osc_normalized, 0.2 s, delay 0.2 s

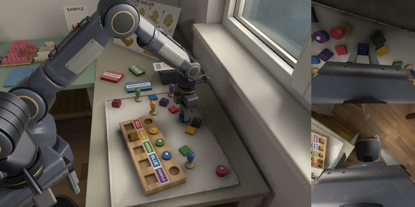R 373 57 251, 0 0 -100, 0 -100 0, 110. L 298 641 36, 0 0 -100, 87 -49 0, 32. Base. Camera 680 20 688, -50 59 -63, 77 64 -2

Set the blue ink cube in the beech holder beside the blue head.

[-0.001, -0.002, 0.001, 0.000, 0.000, 0.000, -1.00, 0.033, -0.245, 0.118, 0.000, 0.000, 0.000, 0.53, 0.000, 0.000, 0.000]
